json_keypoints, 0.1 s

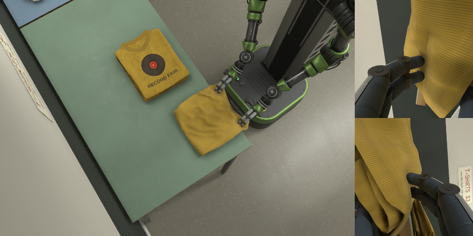R 484 -10 811, 97 20 14, -14 -3 99, 3, tips 0 -22 143, 12 -2 145, -12 -2 146. L 502 208 809, 98 10 14, 14 1 -99, 9, tips 0 33 145, 12 5 143, -12 8 141. Base. Camera 1084 471 2715, -17 -24 -96, -80 60 -1
{"right": {"points": [367.2, -33.5, 793.9, 485.2, -9.3, 799.4, 482.0, -9.9, 822.4], "thumb": [0.0, -22.3, 143.4], "index": [11.5, -2.3, 145.3], "middle": [-11.5, -1.6, 145.8]}, "left": {"points": [384.2, 195.2, 792.8, 504.4, 207.7, 795.0, 500.3, 207.4, 823.9], "thumb": [0.0, 33.2, 145.4], "index": [11.5, 5.5, 142.7], "middle": [-11.5, 8.5, 141.4]}, "base": [0.0, 0.0, 0.000]}

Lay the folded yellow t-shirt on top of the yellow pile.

{"right": {"points": [363.0, -33.5, 792.5, 480.7, -9.2, 799.3, 478.0, -9.7, 819.1], "thumb": [0.0, -4.2, 136.4], "index": [11.5, -17.7, 136.8], "middle": [-11.5, -17.9, 136.9]}, "left": {"points": [379.4, 195.3, 794.3, 499.0, 207.9, 801.7, 496.1, 207.6, 821.5], "thumb": [0.0, 7.7, 137.7], "index": [11.5, 14.3, 137.4], "middle": [-11.5, 14.3, 137.3]}, "base": [-0.1, 0.0, 0.000]}
